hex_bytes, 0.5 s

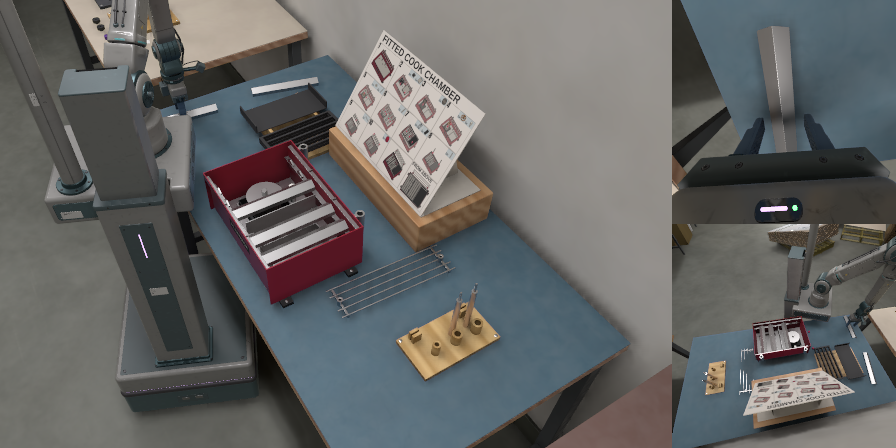R -497 1221 1609, 0 100 0, 41 0 -91, 56. Base. Camera 1252, 0 74 68, 100 0 0

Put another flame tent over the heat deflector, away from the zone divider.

7FD7FF89E8008008007D5800800800
